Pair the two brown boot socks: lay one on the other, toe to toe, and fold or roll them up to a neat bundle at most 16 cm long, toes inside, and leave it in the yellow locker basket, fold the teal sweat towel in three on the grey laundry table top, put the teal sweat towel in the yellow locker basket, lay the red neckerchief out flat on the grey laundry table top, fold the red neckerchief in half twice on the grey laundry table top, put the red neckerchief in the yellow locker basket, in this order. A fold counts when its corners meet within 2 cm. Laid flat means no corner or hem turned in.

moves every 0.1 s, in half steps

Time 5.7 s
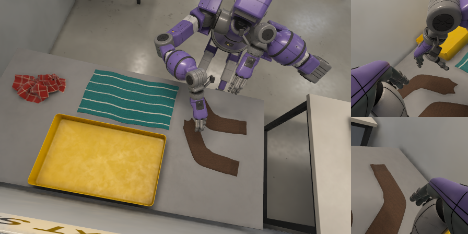C569 R551727334500600499528499404096t515488623i521606624m504606625r487607622e508705419 L587692369500600500538500593096t515512623i521394624m504394625r487393622e665668372

R500500500
hold
hold
R500504500t500504501i500497501m500496500r500496500 L503514480t500497501i500503501m500504500r500504500
R500510500t500509501i500491501m500491500r500491500 L508528458500498500500t500491501i500509501m500509500r500510500
R500520500t500510501i500489501m500488500r500488500 L514546430t500488501i500511501m500512500r500512500
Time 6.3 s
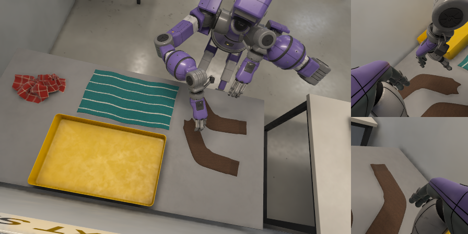C569 R551728334500600499528499404090t515495624i521599626m504600625r488600622e508706419 L588696363500600500537500593090t515506624i521401626m504400625r488400622e667670371

R500526500t500513500i500488500m500488500r500488500 L517560410500498500500t500488500i500512500m500512500r500512500
R500526500t500512500i500489500m500488500r500488500 L519568401500496500500t500489500i500511500m500512500r500512500
R502524499t500512500i500489500m500488500r500488500 L519566401t500488500i500511500m500512500r500512500e527546491
R500526500t500504500i500499500m500499500r500494500 L519568401498496501500t500497500i500501500m500503500r500505500e523544493
R500526500t500513500i500494500m500497500r500495500 L519566401498496501500t500491500i500503500m500501500r500504500e519544493
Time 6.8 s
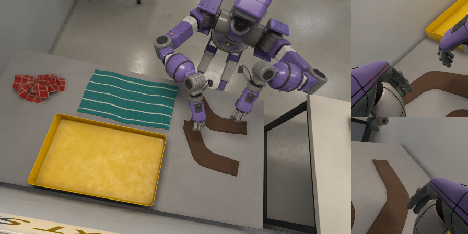C569 R551736334500600499528499404061t515510624i521586626m504586625r488584622e507709420 L593714337500600501534499594062t515491624i521414626m504415625r488416622e674684368

R500526500t500504500i500496500m500496500r500497500 L521568400498496501500t500499500m500502500e510540493
R500528500m500495500e496508504 L519566401498496501500t500496500i500504500m500505500r500504500
R500528500t500503500i500497500m500498500 L520568398498496501500t500498500i500504500m500505500
R500526500t500499500i500499500m500498500 L519568396498496501500t500493500i500504500m500501500
R500526500500498500500 L518568399t501482497i500510499m500504499
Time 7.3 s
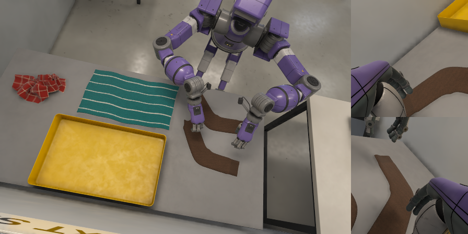C569 R551743334500600499528499404050t515515625i521580626m504581625r488581622e507712421 L598732310500600501531499595049t515484624i521420626m504419625r488420622e674694365

R500526500m500499500 L517568397498496501500t500498500i500502500m500502500
R500528500 L516568400t499506500i500498500m500501500
R500526500 L517562406496496502500t499510501i500496500e461524489
R500520500 L514552421e462520492
R500514500 L510534444
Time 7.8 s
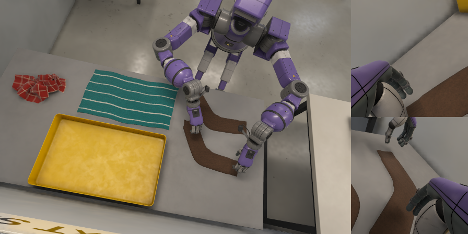C569 R551749334500600499529499404051t515514624i521580626m504580625r488581622e506716421 L602748286500600501529500596049t515485624i521421625m504421625r488420622e664702362

R500508500 L503520471498498501500
hold
hold
hold
R501522502 L499520498
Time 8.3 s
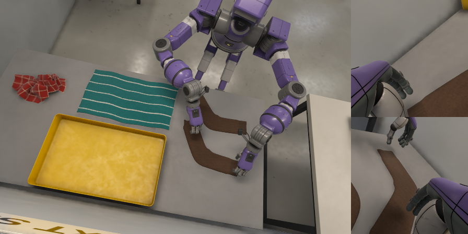C569 R551750334500600499529498404051t515514624i521580626m504580625r488581622e506716421 L603750284500600500528500596050t515485624i521421625m504421625r488420622e662704362

R503548501 L499546498
R502566499500502500500 L499564498502502499500
R502570499 L501568497
R500556500 L502554499
R500532500 L500532500
